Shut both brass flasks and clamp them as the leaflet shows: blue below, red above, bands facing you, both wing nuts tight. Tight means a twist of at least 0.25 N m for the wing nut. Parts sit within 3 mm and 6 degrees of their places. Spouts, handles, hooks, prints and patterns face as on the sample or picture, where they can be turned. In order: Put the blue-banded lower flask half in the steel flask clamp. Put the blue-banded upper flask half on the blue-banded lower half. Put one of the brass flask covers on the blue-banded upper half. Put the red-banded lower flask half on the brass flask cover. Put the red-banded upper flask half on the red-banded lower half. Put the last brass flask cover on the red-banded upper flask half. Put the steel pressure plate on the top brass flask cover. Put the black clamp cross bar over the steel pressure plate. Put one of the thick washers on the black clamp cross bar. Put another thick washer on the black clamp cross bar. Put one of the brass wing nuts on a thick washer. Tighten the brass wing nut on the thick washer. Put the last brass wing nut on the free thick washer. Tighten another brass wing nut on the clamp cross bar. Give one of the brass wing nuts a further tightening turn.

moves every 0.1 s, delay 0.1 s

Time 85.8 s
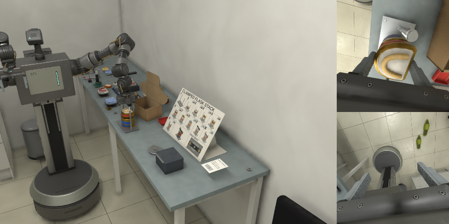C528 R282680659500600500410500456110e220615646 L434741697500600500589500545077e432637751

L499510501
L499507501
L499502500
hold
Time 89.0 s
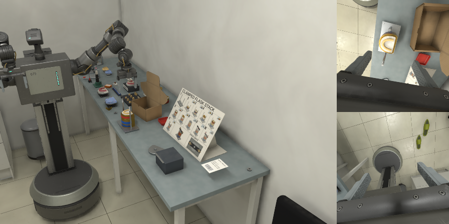C528 R282680659500600500410500456110e220615646 L438697705500600499589501545095e420618765

L528480545501499500500e488490526
L530486547e486489523
L530491549e489493523
L530493550e493497521
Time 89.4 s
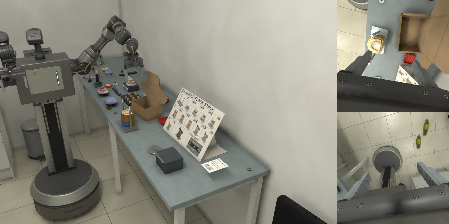C528 R282680659500600500410500456110e220615646 L449687722499600499589501546095e415614776

L529496549e493497517
L530496549e492495512
L531496550501499499500e494497508
L531495550e498500506
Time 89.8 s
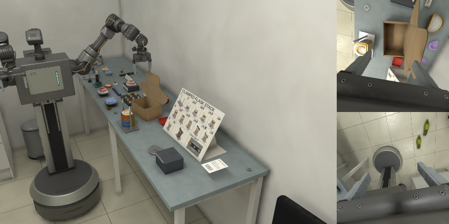C528 R282680659500600500410500456110e220615646 L461685742499600499589501546095e412612784

L530495549e501502502
L530496549
L531498550
L531501550
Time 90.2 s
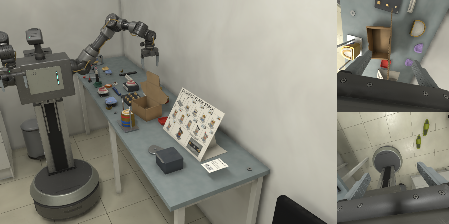C528 R282680659500600500410500456110e220615646 L473683761500600499588501547095e412613785

L530508548
L529516547501499500500
L526528542
L522539536
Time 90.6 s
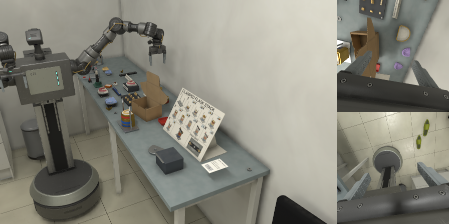C528 R282680659500600500410500456110e220615646 L485685781499600499588501547095e419618783

L516548525
L510553517
L505556508
L502557503
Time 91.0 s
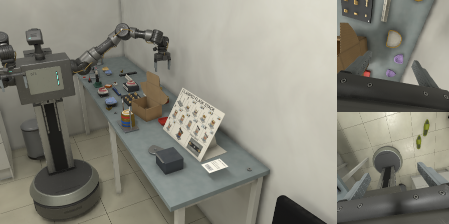C528 R282680659500600500410500456110e220615646 L492703792499600500588501547095e426630791

L500556500500500499500
L500557500
L500555500e509529515
L500551500
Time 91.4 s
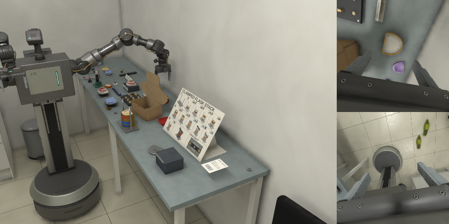C528 R282680659500600500410500456110e220615646 L492726793500600500588500547095e430642801

L499540500
L499528500
L500513500
hold
